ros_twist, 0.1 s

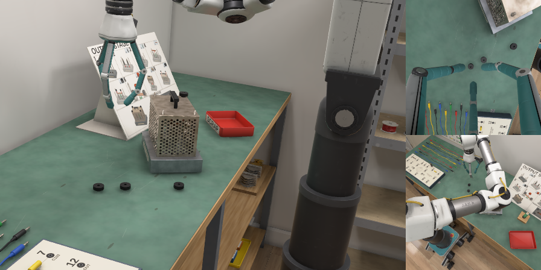R 520 -62 214, 1 0 -100, -90 43 -1, 38, tips 0 -25 199, 22 12 199, -22 13 199. Base. Camera 8 906 560, 27 -89 -36, -94 -32 9

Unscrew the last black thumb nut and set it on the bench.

twist: {linear: {x: -0.052, y: -0.236, z: 0.002}, angular: {x: -0.02, y: 0.03, z: -1.32}}
gripper: {position: 0.038}
thumb: {thumb_x: 0.000, thumb_y: 0.000, thumb_z: 0.000}
index: {index_x: 0.000, index_y: 0.000, index_z: 0.000}
middle: {middle_x: 0.000, middle_y: 0.000, middle_z: 0.000}
cmd_vel: {linear: {x: 0.000, y: 0.000}, angular: {z: 0.00}}
